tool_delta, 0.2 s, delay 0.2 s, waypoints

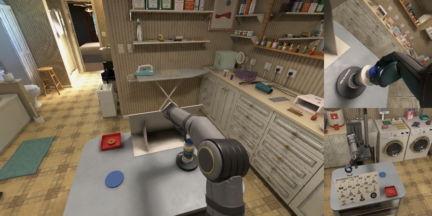R 141 514 540, -1 100 0, 99 1 12, 23, tips 12 21 104, 19 57 105, 4 56 105. Base. Camera 1537, 0 51 86, 100 0 0

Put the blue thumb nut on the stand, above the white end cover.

R499500501499501559502t501498500i500501500m500501500 B500499500
